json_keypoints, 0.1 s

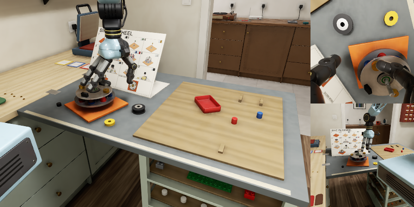R 685 -28 125, -2 2 -100, -76 65 3, 69, tips 0 -56 176, 30 121 160, 0 37 166, -30 125 157. Camera -69 -413 474, 84 25 -48, 28 -96 -2
{"arm": {"points": [687.6, -29.9, 244.9, 718.9, -57.2, 123.7, 651.2, 1.2, 126.1], "thumb": [0.0, -55.8, 175.9], "index": [30.3, 121.4, 160.0], "middle": [0.0, 36.9, 165.6], "ring": [-30.3, 124.5, 156.9]}}

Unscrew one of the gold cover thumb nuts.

{"arm": {"points": [687.6, -12.5, 255.2, 712.3, -35.0, 134.2, 657.1, 14.1, 136.4], "thumb": [0.0, -46.3, 172.4], "index": [30.3, 124.9, 156.7], "middle": [0.0, 30.5, 160.3], "ring": [-30.3, 124.6, 156.8]}}
